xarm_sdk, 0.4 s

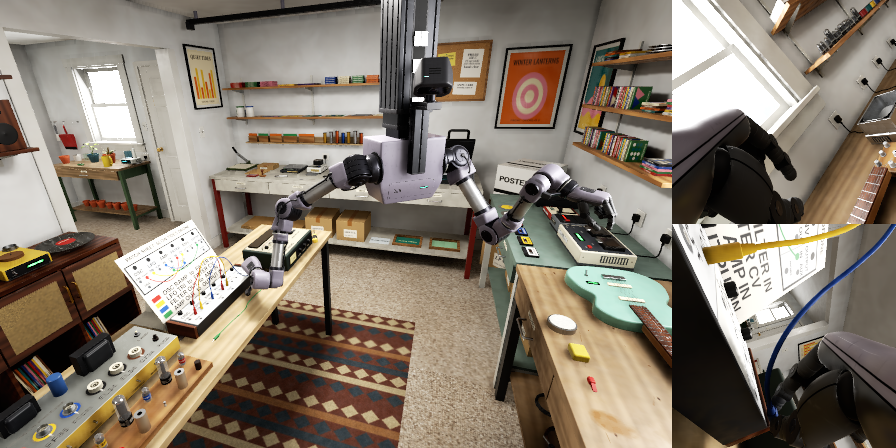R -242 -642 889, -76 29 -58, -63 -53 57, 0, tips 12 37 124, 21 55 126, 5 44 67, -12 42 59, -27 39 55. L 565 393 1255, 43 21 -88, -84 -26 -47, 7, tips 15 -31 124, 22 -62 125, 5 -43 74, -11 -40 66, -27 -37 59. Base. Camera 1179 -693 1678, -88 29 -38, 33 94 -3
right.set_servo_cartesian([-241.8, -642.0, 889.3, 135.4, 36.0, -80.1])
right.set_gripper_position(0)
right.move_thumb(12.0, 37.1, 124.3)
right.move_index(21.1, 55.2, 126.0)
right.move_middle(5.0, 43.9, 67.4)
right.move_ring(-11.6, 41.6, 59.4)
right.move_little(-27.4, 38.6, 54.6)
left.set_servo_cartesian([565.5, 393.1, 1255.5, -151.6, 3.8, -71.0])
left.set_gripper_position(61)
left.move_thumb(15.2, -30.7, 124.3)
left.move_index(21.8, -62.1, 125.4)
left.move_middle(5.0, -43.1, 73.7)
left.move_ring(-11.3, -40.2, 65.8)
left.move_little(-27.0, -37.5, 59.2)
base.move(0.0, 0.0, 0.0)

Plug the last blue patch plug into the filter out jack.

right.set_servo_cartesian([-243.9, -645.0, 877.9, 135.2, 35.6, -80.2])
right.move_thumb(13.7, 42.1, 123.1)
right.move_index(21.1, 50.3, 124.4)
right.move_middle(5.0, 43.7, 67.1)
right.move_ring(-11.7, 41.6, 59.5)
right.move_little(-27.6, 38.6, 54.7)
left.move_thumb(15.2, -30.9, 124.2)
left.move_index(21.9, -62.5, 125.3)
left.move_middle(5.0, -43.7, 73.1)
left.move_ring(-11.5, -40.2, 65.9)
left.move_little(-27.4, -37.6, 59.0)
